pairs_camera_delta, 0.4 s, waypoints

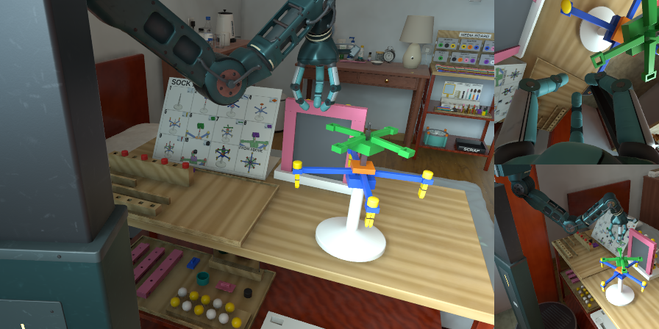R 166 -147 912, 1 95 33, -32 31 -90, 32, tips 0 -24 153, 21 12 152, -21 12 152. Base. Camera 1340, 3 -91 -42

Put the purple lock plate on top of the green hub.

position x=-114 y=+19 z=+103 rotation rx=-1.2 ry=-8.8 rz=-0.7 grip=+1 thumb thumb_x=+0 thumb_y=+0 thumb_z=+0 index index_x=+0 index_y=+0 index_z=+1 middle middle_x=+0 middle_y=+0 middle_z=+0 | base forward=+0 left=+0 turn_left=+0.0
